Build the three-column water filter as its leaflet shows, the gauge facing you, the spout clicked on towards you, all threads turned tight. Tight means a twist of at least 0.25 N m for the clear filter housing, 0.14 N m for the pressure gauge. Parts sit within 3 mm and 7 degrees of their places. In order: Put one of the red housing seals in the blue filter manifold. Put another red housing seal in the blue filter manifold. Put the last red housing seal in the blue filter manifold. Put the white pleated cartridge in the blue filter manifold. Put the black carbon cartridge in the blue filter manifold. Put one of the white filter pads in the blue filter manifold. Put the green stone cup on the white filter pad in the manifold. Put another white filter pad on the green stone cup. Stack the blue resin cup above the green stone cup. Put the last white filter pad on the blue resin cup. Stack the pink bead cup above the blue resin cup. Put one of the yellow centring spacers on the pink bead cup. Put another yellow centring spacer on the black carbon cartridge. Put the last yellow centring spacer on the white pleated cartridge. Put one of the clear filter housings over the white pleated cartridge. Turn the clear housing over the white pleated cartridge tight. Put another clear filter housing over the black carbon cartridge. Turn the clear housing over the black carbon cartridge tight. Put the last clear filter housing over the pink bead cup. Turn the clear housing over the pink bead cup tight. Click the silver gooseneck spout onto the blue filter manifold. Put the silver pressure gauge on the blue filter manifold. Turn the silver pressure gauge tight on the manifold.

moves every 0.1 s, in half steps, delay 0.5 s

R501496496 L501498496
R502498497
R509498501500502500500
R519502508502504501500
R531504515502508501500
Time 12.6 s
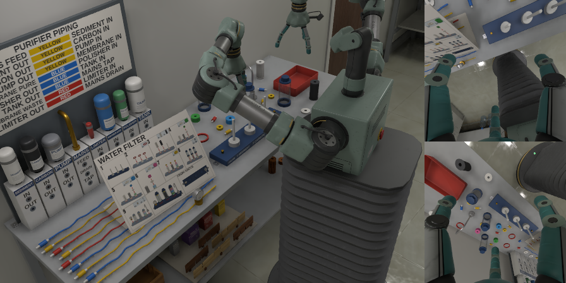C537 R578710696500600500446500416142t500418647i571541647m429541647e645656675 L507712609500600500553500585142t500582647i571459647m429459647e490664541

R544510521502512501500
R555516527502514501500
R564524531502516501500
R570532533502518501500e552538500
R574542531499518502500e553546501
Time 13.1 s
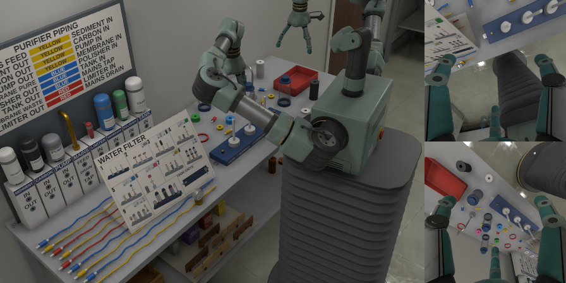C537 R580710697500600500444500417142t500418647i571541647m429541647e648657675 L507712609500600500553500585142t500582647i571459647m429459647e490664541

R572552527499518502500
R568564521496516502500
R559576517494514501500
R546584511493510500500e531584512
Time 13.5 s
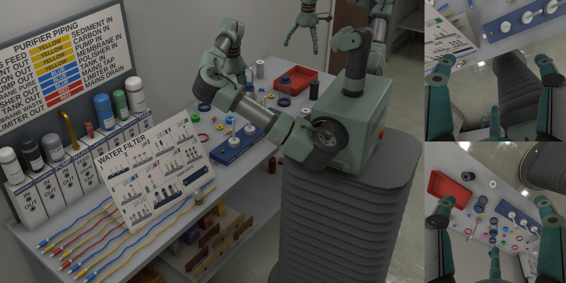C537 R591715703498600501436500423142t500418647i571541647m429541647e657663675 L507712609500600500553500585142t500582647i571459647m429459647e490665541

R529590504493508500500e518588516
R512594496493504500500e510594517
R495594489493500500500e495594521
R477590484496494499500e485594524
